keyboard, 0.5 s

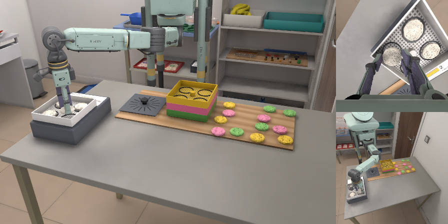R -376 523 994, 0 100 0, -41 0 91, 49. Base. Camera 656, -1 49 87, 100 2 0

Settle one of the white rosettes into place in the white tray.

> f26 q1 x1
